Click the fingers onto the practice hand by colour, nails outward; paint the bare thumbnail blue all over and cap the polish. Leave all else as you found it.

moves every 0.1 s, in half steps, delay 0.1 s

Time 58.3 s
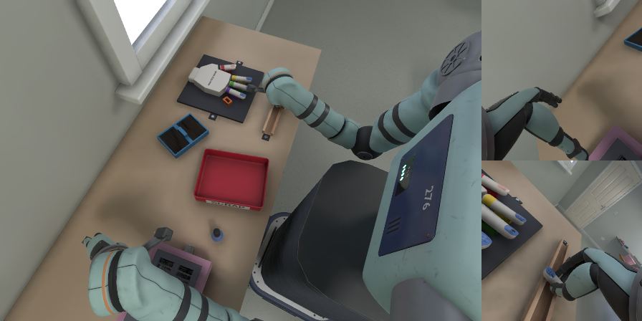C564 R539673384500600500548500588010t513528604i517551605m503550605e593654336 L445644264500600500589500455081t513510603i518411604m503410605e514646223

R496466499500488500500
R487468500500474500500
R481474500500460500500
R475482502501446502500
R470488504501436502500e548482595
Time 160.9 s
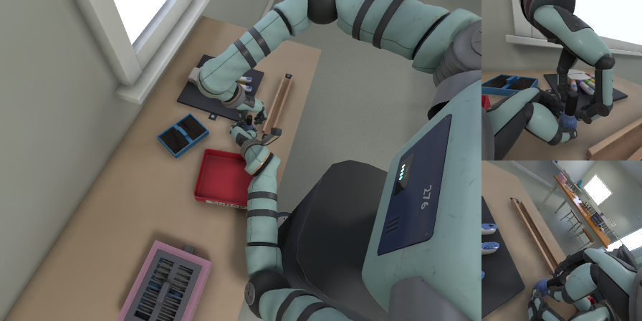C564 R514666361500600499599500516022t513522605i520557606m505557605e548589383 L513676360532563571591500459025t513482605i518444606m503444606e521645245

R500496500502424499500
R501498497503462501500
hold
hold
hold
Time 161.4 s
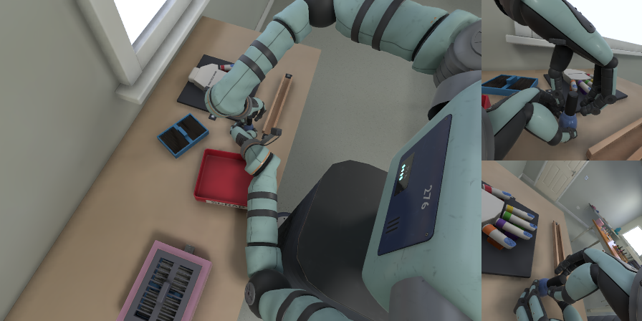C564 R514666361500600500582500557022t513522605i520557606m505557605e548590383 L513676360532563571591500459025t513482605i518444606m503444606e521645245

hold
Lt501482496i499512497m500507498
Lt500498500i500501500m500501500
Lt500501500i500499500m500499500
Lt500501500i500498500m500498500
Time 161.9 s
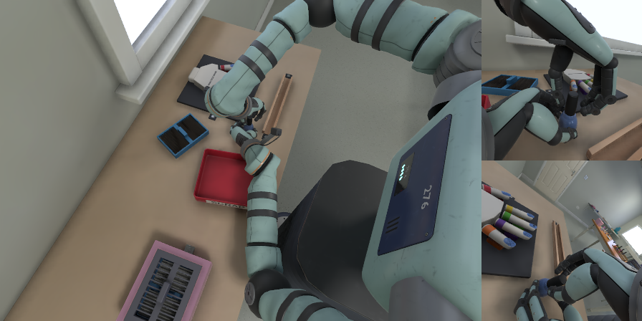C564 R514666361500600501582500557022t513522605i520557606m505557605e548590383 L513676360532563571591500459027t513483605i518443606m503443606e521645245

Lt500501500i500498500m500498500
Lt500502500i500498500m500497500
Lt500506499i500492499m500493499
Lt500505499i500494499
Lt500501499i499495499
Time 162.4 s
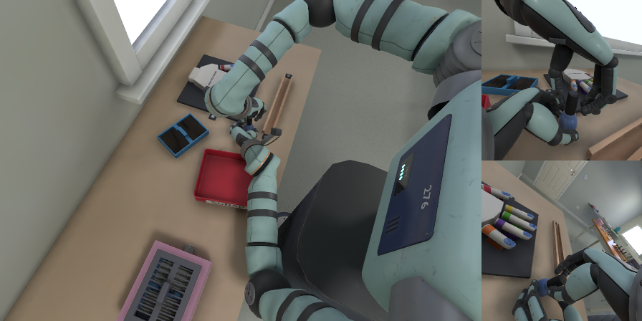C564 R514666361500600501582500557022t513522605i520557606m505557605e548590383 L513676360532563571591500459037t513487605i518438606m503438606e521645245

Lt500498500i499499500m500499500
hold
hold
hold
hold
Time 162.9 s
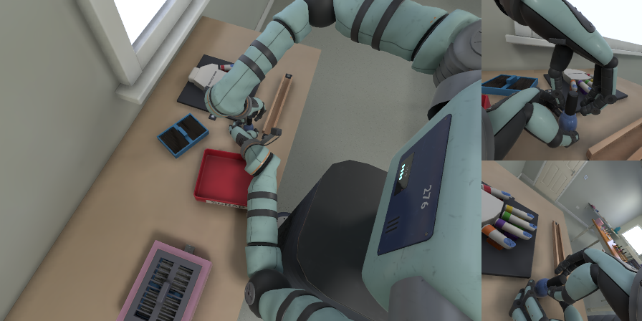C564 R514666361500600501582500557022t513522605i520557606m505557605e548590383 L513676360532563571591500459039t513486604i518435606m503435605e521645245

L501498497
L503498497
hold
hold
hold
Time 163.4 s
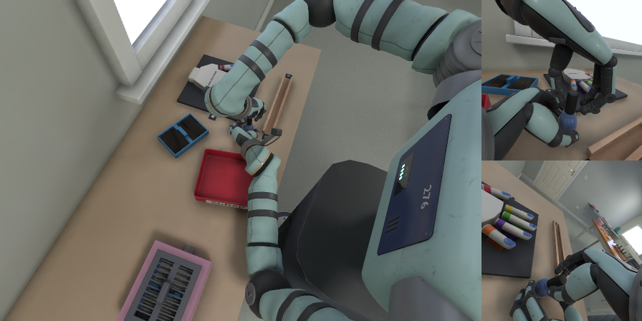C564 R514666361500600501582500557022t513522605i520557606m505557605e548590383 L513676360532563571591500459038t513486604i518435606m503435605e521645245

Lt500495500i500506500m500505500
hold
Li500506500m500505500
Lt500496500i500506500m500505500
Lt499501500i500501500m500505500
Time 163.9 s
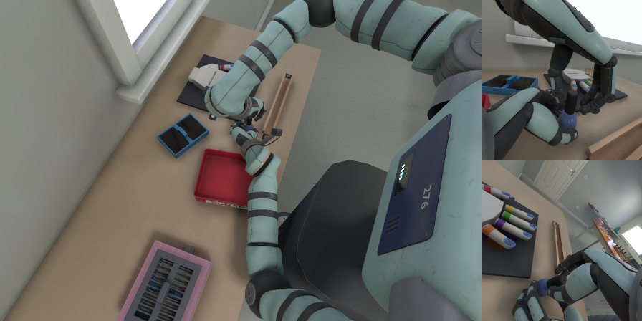C564 R514666361500600501582500557022t513522605i520557606m505557605e548590383 L513676360532563571591500459030t513483604i518440606m503440605e521645245

Lm500505500
Lt500490498i500508498m500502499
Lt502478495i500514496m501504498
Lt503470491i499519494m501507497
Lt502472491i499518494
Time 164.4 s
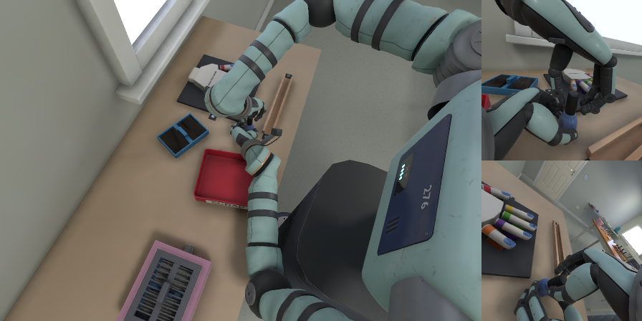C564 R514666361500600501582500557022t513522605i520557606m505557605e548590383 L513676360532563571591500459026t513482604i518443605m503443605e521645245

Li499519494m500509497
L502498499i499520493
Li499520493
hold
L501498497
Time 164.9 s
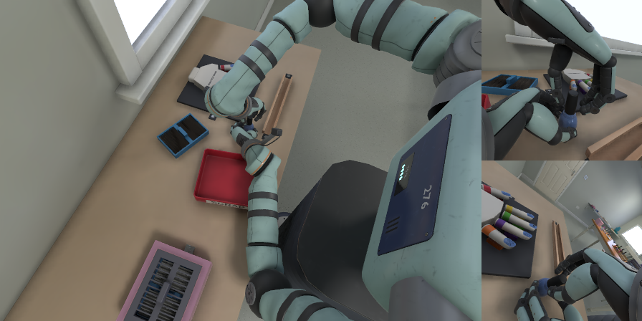C564 R514666361500600501582500557022t513522605i520557606m505557605e548590383 L513676360532563571591500459026t513481604i517443606m503443605e521645245

R502496499
R502494499498500501500
hold
R502496499
hold
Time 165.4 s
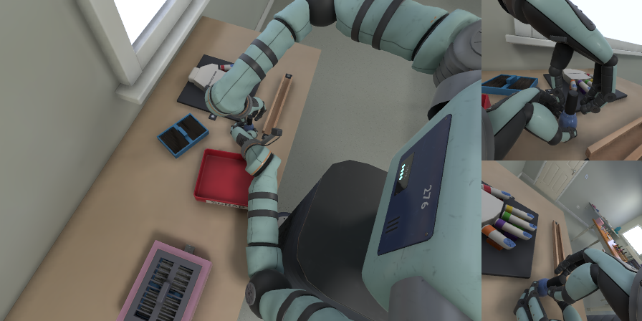C564 R514666361500600500582501557022t513522605i520557606m505557605e548590384 L513676360532563571591500459026t513481604i517443606m503443605e521645245

hold
R501498497500502500500t500503500i500497500m500497500
R501498497500504500500t500505500i500494500m500495500
R501496497500504500500
R502496499500506500500t499500500i500494500m500495500
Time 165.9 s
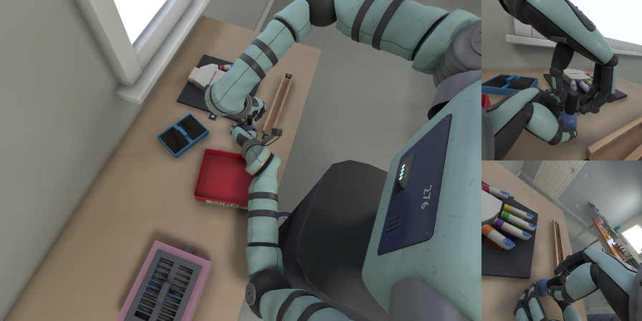C564 R514666361500600500583501555017t513524605i520553606m505554605e548590384 L513676360532563571591500459026t513481605i517443606m503443605e521645245

R502498499500506500500t500499500i500494500m500495500
R502498499502512499500i500494500m500495500
R501498497500544500500i500494500m500495500
R501498497500576500500i500499500m500495500
R501496497499592498500t501509498i499496498m500497498
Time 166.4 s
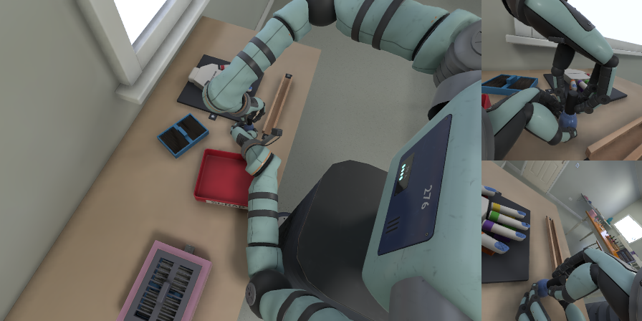C564 R515666361500600500595500532012t512522605i521547606m505548606e548589384 L513676360532563571591500459025t513481605i517443606m503443605e521645245

R499498498500594500500t502517495i498493496m500495496
R499498498500596500500t503523493i498490496m500492495
R501496497500596500500t504520493
R501496497500594500500i497490496m499490495e540498530
R501498497500594500500
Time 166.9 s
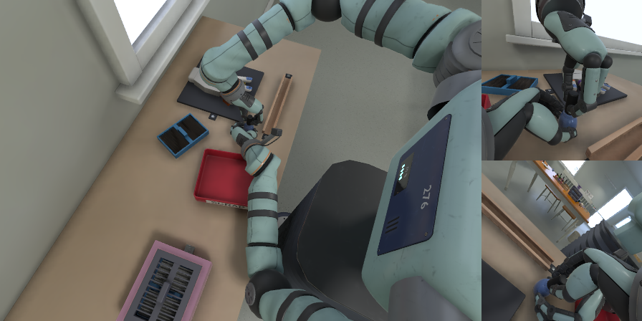C564 R514666361500600500583500445009t511526604i521546606m506548606e555589390 L513676360532563571591500459025t513481604i517443606m503443605e521645245

R501498497500596500500
R501496497499596503500e562494538
R499496498499594503500
R499496498500596500500
R500496500500596500500e560478526
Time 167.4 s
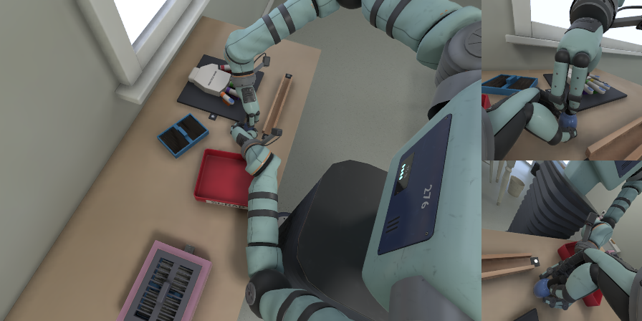C564 R514666360501600500507500400009t511526604i520547606m505548605e572587399 L513676360532563571591500459025t513481604i517443606m503443605e521645245

R500498500501596502500
R500498500503596501500
R500498500503590501500e506438504
R499498498501568502500t506518494m499489494
R501498497499544503500e466444488
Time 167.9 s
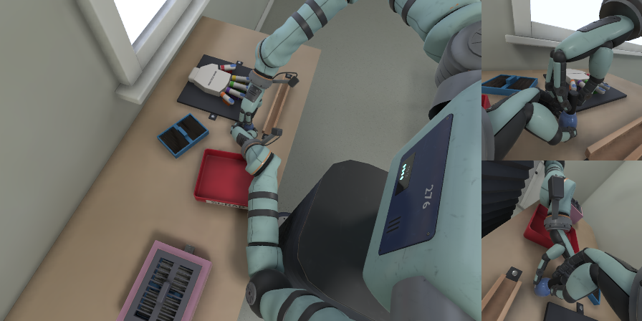C564 R514666361501600501428501430009t509526604i520546605m506549605e577573402 L513676360532563571591500459025t513480604i517442606m503443606e521645245

R502498495498530501500t509518494m499488494
R504498494498528501500
R503496501501532502500t511519494
R501496504503532501500 L502498499500500500500
R500496500503522501500
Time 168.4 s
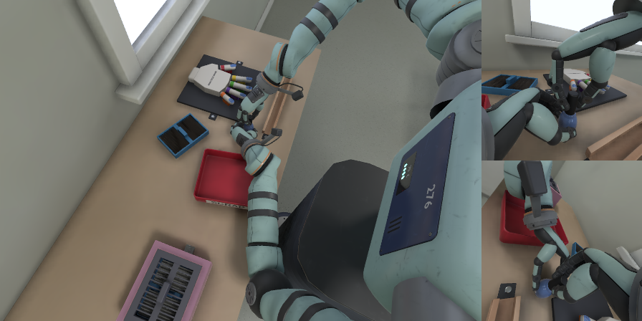C564 R514666361500600499410500456008t507526604i520545605m505549605e585580403 L514676360533563571591500458025t512480604i517442606m503442606e521644245

Rt513519494
hold
R499496498500500500500
R502496499
Rt514519493
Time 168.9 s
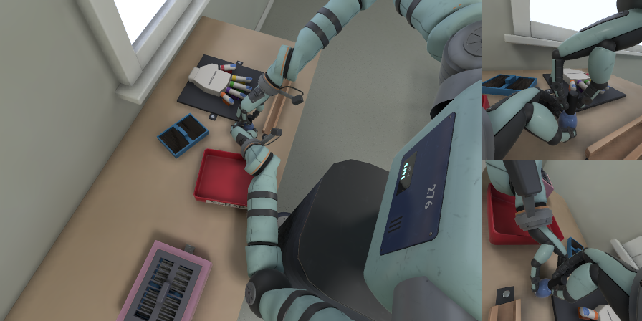C564 R514666361500600500408500462008t508526604i520545605m505549605e586582404 L514676360533563570591499458025t512480604i517442606m503442606e521644245

Rt512517495i498493498m499489495
R499496498500498500500t505507499i499497499m500495498
R499496498500496500500t499500500i500500499m500501500
R501498497502492499500t500499500i500501500
R501498497502488499500t501499500i500502500m500502500
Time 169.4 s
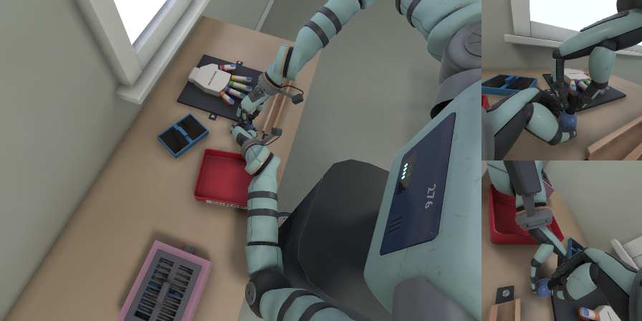C564 R514666361500600499409500460010t507525604i520545605m506550606e586581403 L514676360533563570591500458025t513480604i517442606m503442606e521644245

R501498496500482500500t501498500i500503500m500502500
R502498495500476500500t502495500i500505500m500504500
R502496495499472498500t503495500i500511500m500506499
R499496498500470500500t504498500i500512500m500504499e445446483
R496496501503472501500t504501500i500507500
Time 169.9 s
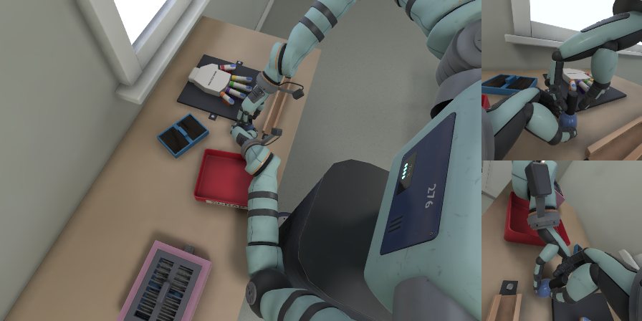C564 R514666360501600499419500441022t509520604i520553605m506556605e576570401 L513676360533563571591500458025t513480604i517442606m503443606e521644245

R499498498502462499500i500502500
R504496499500442500500i500499500
R504494499498430501500
R502496495498428501500 L501498497
R500496494498446501500
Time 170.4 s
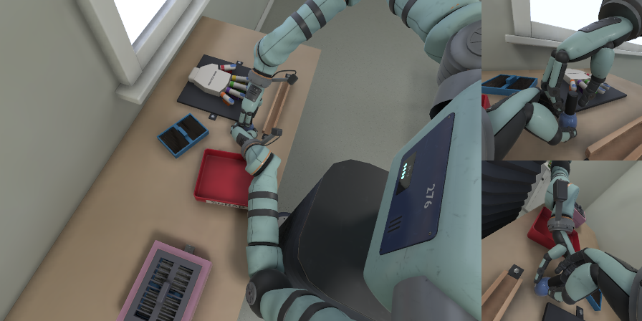C564 R514666361500600500457500410023t512522604i520557605m506557605e579585402 L514676360532563570591500458025t513480604i517442606m503443605e521645245

R501496496500476500500
hold
hold
hold
hold
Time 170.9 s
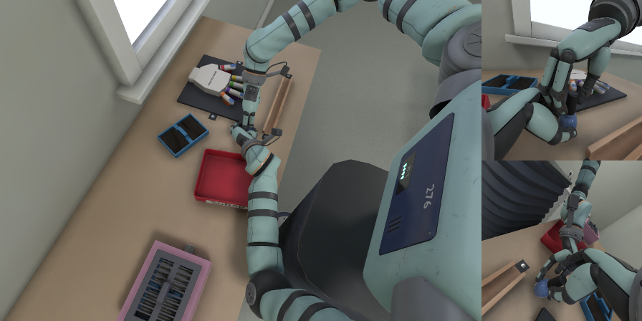C564 R514666361500600499473499404023t512522604i520557605m506557605e578586401 L514676360532563571591500458025t513480604i517442606m503443605e521645245

R499498498500502500500t500503500i500498500m500497500
R499498498500504500500t500504500i500496500m500496500
R501498497502504499500
R501496497502504499500t500504500i500496500m500496500
R501496497500506500500t500499500i500496500m500496500
